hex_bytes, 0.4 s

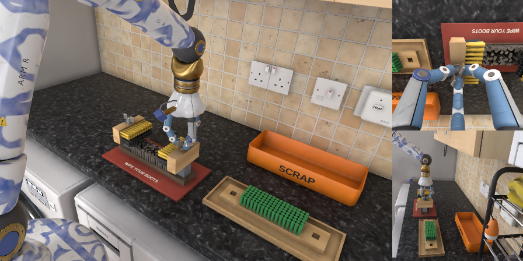R -6 400 603, 1 100 0, -40 0 92, 13, tips 0 -14 145, 12 8 145, -12 8 145. Base. Camera 526, 3 51 86, 100 -6 0

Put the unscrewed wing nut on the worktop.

80180B7E87FC80151FFF9800800800800800800800800800800800800
